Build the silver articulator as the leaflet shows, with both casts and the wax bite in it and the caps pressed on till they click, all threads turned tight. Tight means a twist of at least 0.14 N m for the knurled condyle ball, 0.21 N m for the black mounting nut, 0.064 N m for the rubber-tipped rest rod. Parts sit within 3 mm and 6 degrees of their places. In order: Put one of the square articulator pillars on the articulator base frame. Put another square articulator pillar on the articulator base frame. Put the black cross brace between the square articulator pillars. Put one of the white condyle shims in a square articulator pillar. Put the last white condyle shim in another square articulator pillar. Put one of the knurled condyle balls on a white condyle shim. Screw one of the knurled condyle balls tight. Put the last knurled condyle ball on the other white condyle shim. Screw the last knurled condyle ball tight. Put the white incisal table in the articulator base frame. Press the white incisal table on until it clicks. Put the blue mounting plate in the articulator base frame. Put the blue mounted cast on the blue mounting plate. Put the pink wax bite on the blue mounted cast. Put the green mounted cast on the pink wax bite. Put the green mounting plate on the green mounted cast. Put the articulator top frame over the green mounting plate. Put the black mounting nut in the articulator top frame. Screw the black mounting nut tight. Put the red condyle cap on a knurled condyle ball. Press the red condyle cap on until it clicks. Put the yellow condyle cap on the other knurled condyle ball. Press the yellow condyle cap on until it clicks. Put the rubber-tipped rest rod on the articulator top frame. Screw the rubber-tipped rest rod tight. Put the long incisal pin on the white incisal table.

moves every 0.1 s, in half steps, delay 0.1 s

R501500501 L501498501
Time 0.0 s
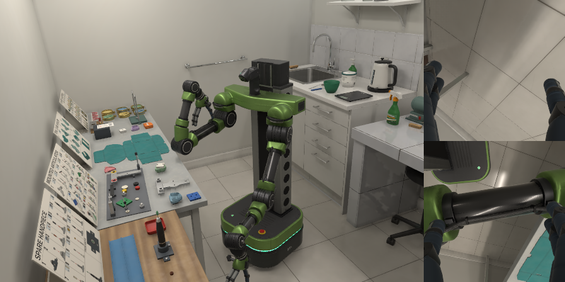C523 R475679744500600500425500434126t500425646i512574647m488574647e442704713 L504822553477588458570545556126t500575645i512426647m488426647e549759640

R492476491507500490500 L509510513
R478440476520500474500 L520528531
R460396453535500452500 L540548556499504501500
R443366432548500434500 L557560578496508501500
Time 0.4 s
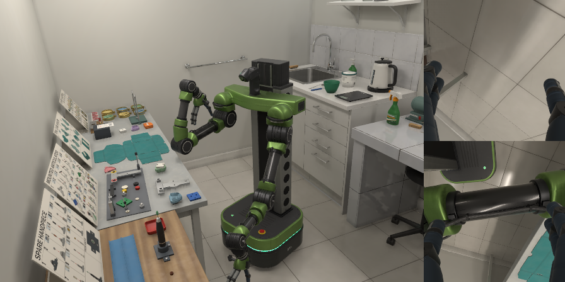C523 R473671741513599510426516435126t500425646i512574647m488574647e441703713 L507826557477588458570545556126t500575645i512426647m488426647e552763644

R429346413556502419500 L584554594489520500500
R417340397562506408500 L606532604480534496500
R409340388564510401500 L622486592471550492500
R405344381564514395500 L627438568464562484500
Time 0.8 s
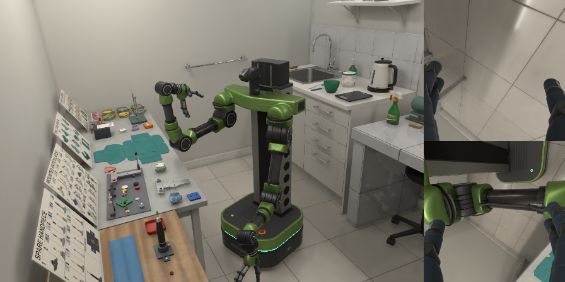C523 R461643725558571540447570452126t500425646i512574647m488574647e440697714 L523832572470584455579549538126t500575645i512426647m488426647e567778667

R401348377561520395500 L624398541460568474500
R395352371561526395500 L619376521459566464500
R387354365560532396500 L616366508462562456500
R379358359560538396500 L616364502464554449500
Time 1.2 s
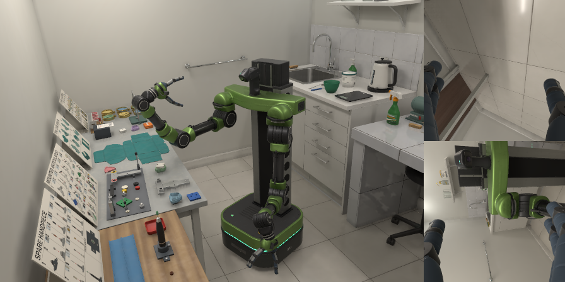C523 R444617704589508545497599488126t500425646i512574647m488574647e438693715 L543813578465579449593537494126t500575645i512426647m488426647e578783685

R365368353561544398500 L616366499469546442500
R352380348561548401500 L617368501473540438500
R333400347562552402500 L617374504477532437500
R318422349564556404500 L614378506480526437500
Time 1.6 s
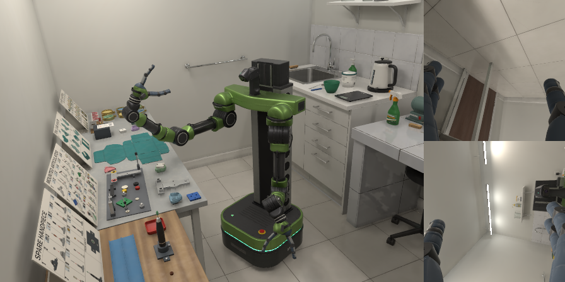C523 R420594677583446513553584514126t500425646i512574647m488574647e437690717 L563791578478580444594502466126t500575645i512426647m488426647e580784690

R304454357565558405500 L603394509486518443500
R293486366566558407500 L586414511489510450500
R286524382569558407500 L559442508493504466500
R284558400569558407500 L532468506
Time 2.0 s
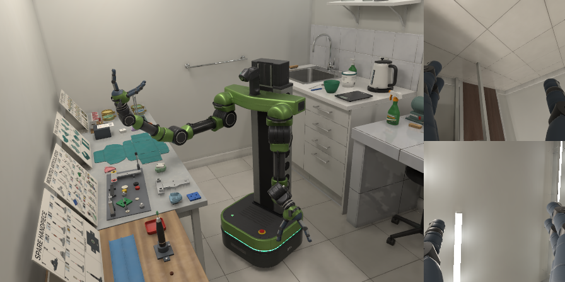C523 R385589652541416465591538514126t500425646i512574647m488574647e435691719 L578776579497579439587472459126t500575645i512426647m488426647e581784691

R288594426571556405500 L514486503
R300626447571554405500
R320658475571550405500
R341684502572548404500
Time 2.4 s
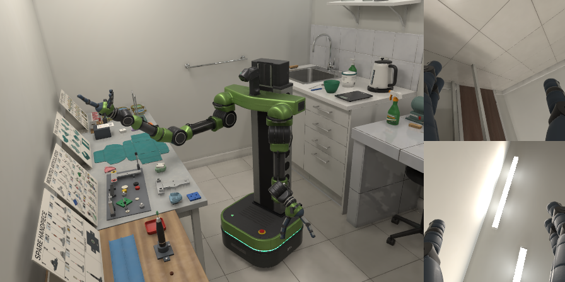C523 R349608640481432429598485488126t500425646i512574647m488574647e434692721 L580774580499579439586469460126t500575645i512426647m488426647e581784691

R373698527569544404500
R405704547566542407500
R439686558556536416500
R468656557547528430500
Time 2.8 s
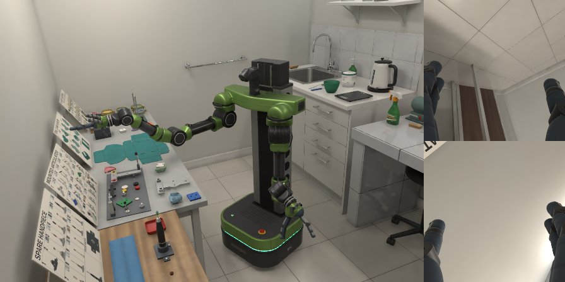C523 R329643646439484422572449454126t500425646i512574647m488574647e433693722 L580774580499579439586469460126t500575645i512426647m488426647e581784691

R488606543532518449500
R499556525
R502520511508504488500
hold
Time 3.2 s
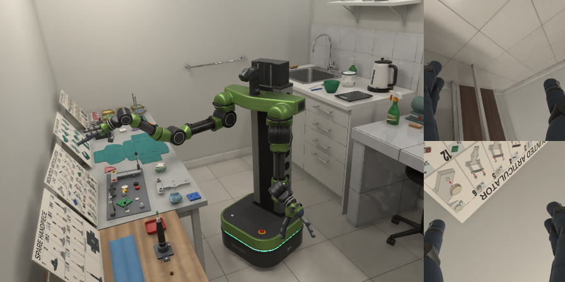C523 R327658651432509427556442441126t500425646i512574647m488574647e432692723 L580774580499579439586469460126t500575645i512426647m488426647e581784691

hold
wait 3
R503496503
L501498501
hold
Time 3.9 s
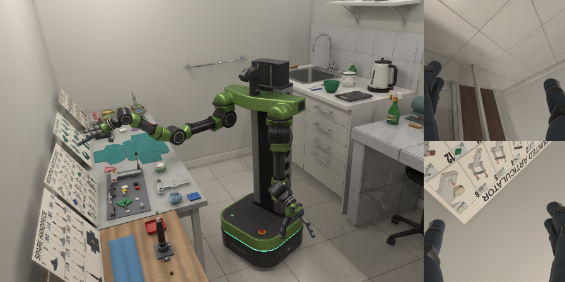C523 R327657651432509427556442441126t500425646i512574647m488574647e432691723 L580774580499579439586469460126t500575645i512426647m488426647e581784691

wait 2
R503494503 L501496501
R503488503e500486500 L500488500e500490500
R503476503e500474500 L500476500e500476500
R501462501e500460500 L500462500e500462500
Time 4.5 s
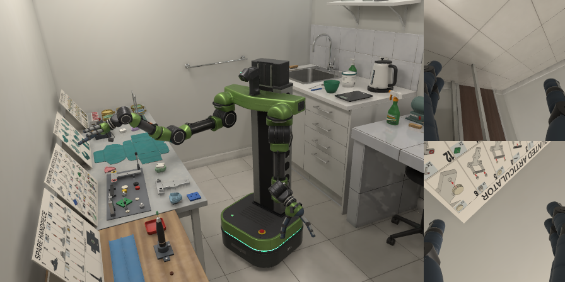C523 R327656651432510427556442441126t500425646i512574647m488574647e432690723 L580773580499579439586469460126t500575645i512426647m488426647e581782691

R501450501e500450500 L501452501e500452500
R501440501e500438500 L501440501e499448496
R503432503e500432500 L501432501e498446491
R503436503e500434500 L501436501e499446493
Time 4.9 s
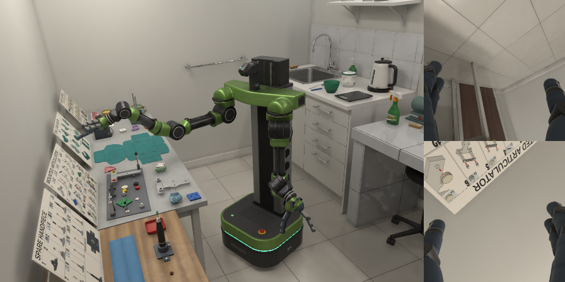C523 R327647651432509427556442441126t500425646i512574647m488574647e432680723 L580763580499579439586469460126t500575645i512426647m488426647e581774690

R503440503e500440500 L501442501e500446497
R501442501e500440500 L501444501e500446497
R501444501e500442500 L501446501e500446500
R501444501e500442500 L500444500e499446499
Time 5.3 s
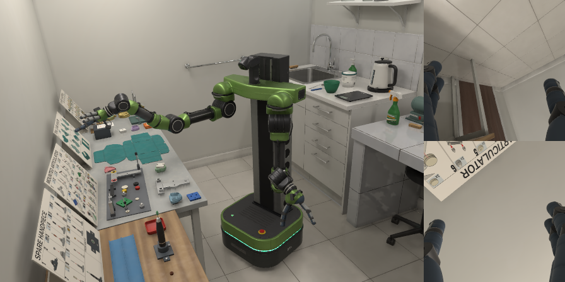C523 R327636651432509427556442441126t500425646i512574647m488574647e432670723 L580753580499579439586469460126t500575645i512426647m488426647e581764690

R503444503e500444500 L500444500e499446499
R503444503e500442500 L500444500e500446497
R503446503e500444500 L501446501e500446500
R501446501e500444500 L501446501e500446500
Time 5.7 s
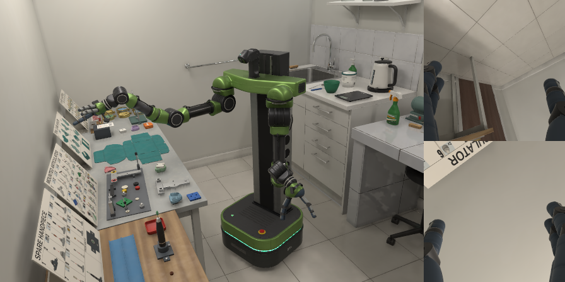C523 R327627651432510427556442441126t500425646i512574647m488574647e432661723 L580744580499579439586469460126t500575645i512426647m488426647e581755690

R501446501e500444500 L501446501e500446500
R501444501e500442500 L501444501e500446500
R503442503e500440500 L501444501e499446499
R503442503e500442500 L501444501e499446499
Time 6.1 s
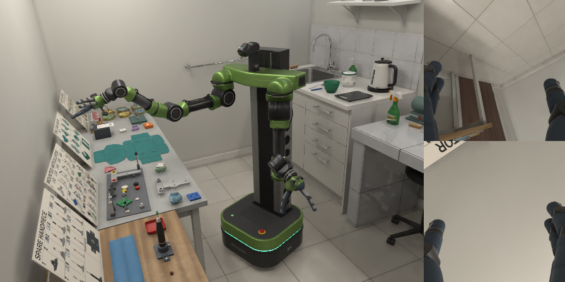C523 R327618651432509427556442441126t500425646i512574647m488574647e432652723 L580735580499579439586469460126t500575645i512426647m488426647e581746690

R503444503e500442500 L501446501e499446499
R503446503e500444500 L501446501e500446500
R503448503e500446500 L501448501e501446501
R501454501e500452500 L501454501e501446504
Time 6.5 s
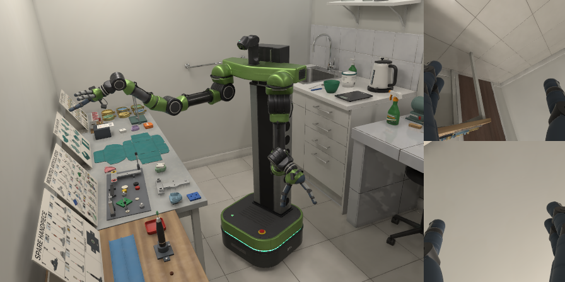C523 R327609651432510427556442441126t500425646i512574647m488574647e432643723 L580726580499579439586469460126t500575645i512426647m488426647e581737690

R501464501e500462500 L501466501e501454507
R501478501 L501480501e501470504
hold
hold
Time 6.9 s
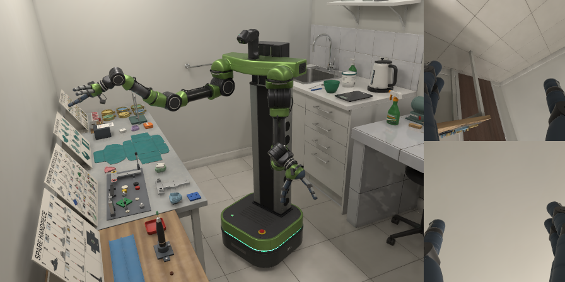C523 R327605651432509427556442441126t500425646i512574647m488574647e432639723 L580722580499579439586469460126t500575645i512426647m488426647e581731691

L500496500
R503496503
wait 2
L501496501
R503492503e500490500 L501492501e499494499
R503482503e500480500 L501482501e500484500
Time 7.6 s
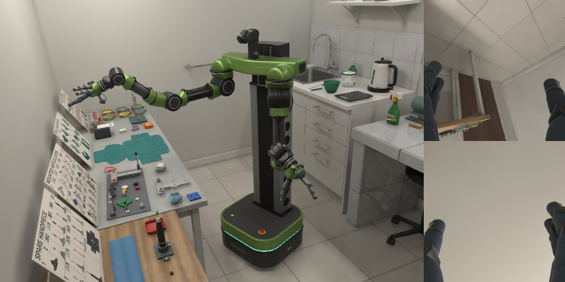C523 R327605651432509427556442441126t500425646i512574647m488574647e432639723 L580721580499579439586469460126t500575645i512426647m488426647e581731691

R503468503e500466500 L501470501e500470500
R503454503e501454499 L501456501e500458500
R503444503e501442499 L501446501e499450496
R503434503e501432499 L501434501e498446491
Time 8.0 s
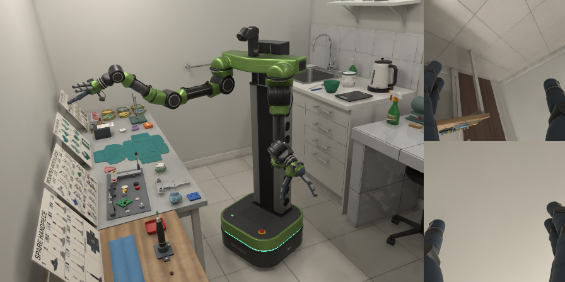C523 R327599651432509427556442441126t500425646i512574647m488574647e432632723 L580716580499579439586469460126t500575645i512426647m488426647e581724691

R503434503e501430499 L501434501e498446491
R503438503e501434499 L501438501e497446494
R501442501e501440499 L501444501e500446497
R501444501e501442499 L501446501e499446499
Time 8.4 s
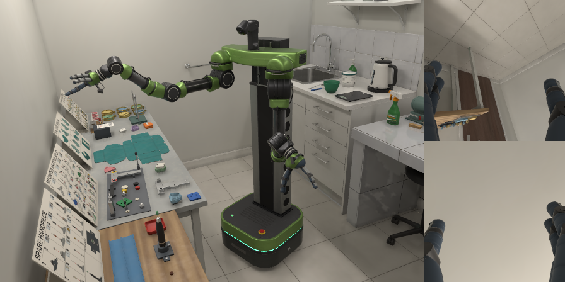C523 R327589651432510427556442441126t500425646i512574647m488574647e432622723 L580705580499579439586469460126t500575645i512426647m488426647e581715690

R503444503e501440499 L501444501e499446499
R503444503e501442499 L501444501e500446497
R503446503e500444500 L501446501e500446500
R503444503e500442500 L501446501e500446500
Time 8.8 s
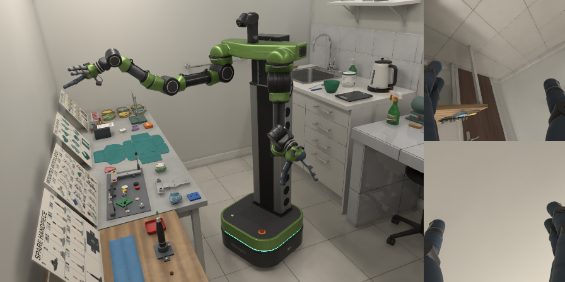C523 R327579651432510427556442441126t500425646i512574647m488574647e432612723 L580696580499579439586469460126t500575645i512426647m488426647e581706690

R503444503e501442499 L501446501e500446500
R503444503e501442499 L501444501e499446499
R503444503e501442499 L501444501e499446499
R503444503e501440499 L501444501e500446497
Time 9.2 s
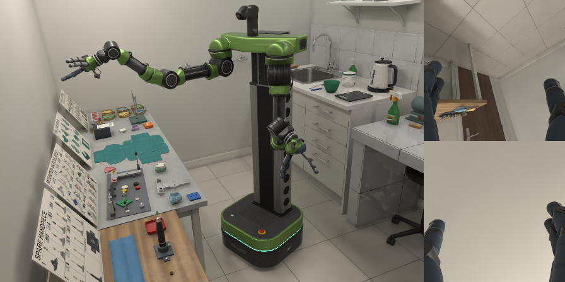C523 R327570651432509427556442441126t500425646i512574647m488574647e432603723 L580687580499579439586469460126t500575645i512426647m488426647e581697690

R503444503e501440499 L501444501e500446497
R503444503e501442499 L501446501e499446499
R503444503e501440499 L501444501e499446499
R503444503e501442499 L501444501e499446499
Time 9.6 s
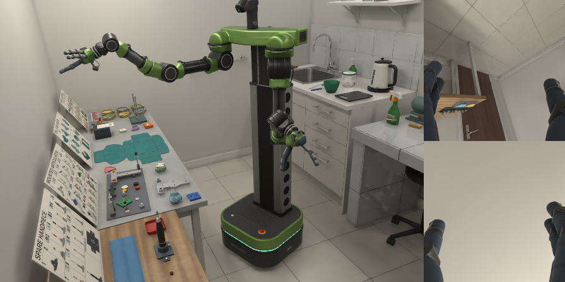C523 R327561651432510427556442441126t500425646i512574647m488574647e432594723 L580678580499579439586469460126t500575645i512426647m488426647e581688690

R503448503e501446499 L501450501e501446501
R503458503e501454499 L501458501e501448507
R503472503 L501472501e501462507
R503484503
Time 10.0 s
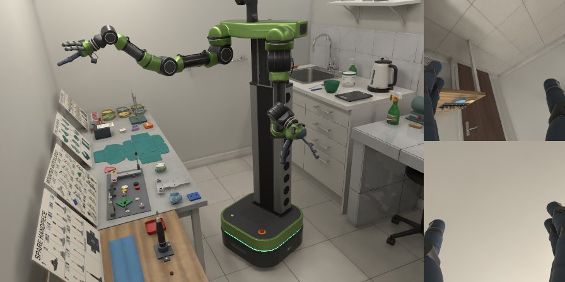C523 R327553651432510427556442440126t500425646i512574647m488574647e432587723 L580670580499579439586469460126t500575645i512426647m488426647e581679691

hold
hold
R506496503503498500500t500501500i500499500m500499500
R523496519514492501500t500509500i500491500m500491500
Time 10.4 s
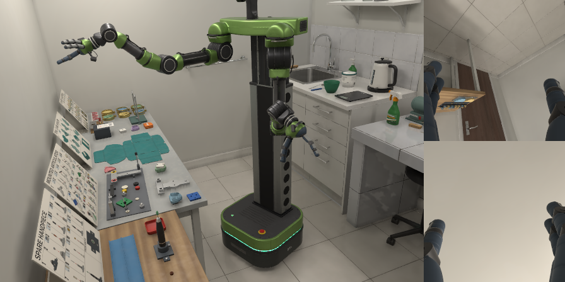C523 R327552651432510427556442440126t500425646i512574647m488574647e432586723 L580669580499579439586469460126t500575645i512426647m488426647e581678691

R544498539530482500500t500512500i500488500m500488500
R565508562552468498500t500511500i500489500m500489500
R580520576572454496500t500511499i500490499m500490499
R588546582587446491500t500511500i500489500m500489500
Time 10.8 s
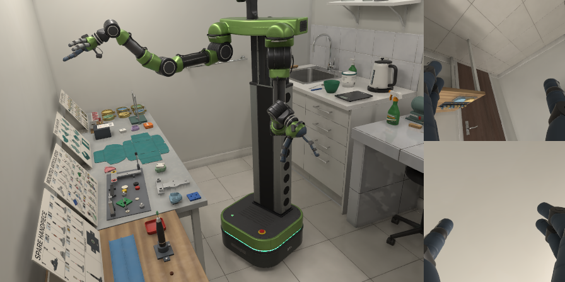C523 R336554659444530423565458437104t500439646i512560647m488560647e431590726 L580669580499579439586469460126t500575645i512426647m488426647e581678691

R589572579594442487500t500511500i500489500m500489500
R580598570591446484500t500512500i500488500m500488500
R570616558584452482500t500511500i500489500m500489500
R559630546574460483500t500511500i500489500m500489500
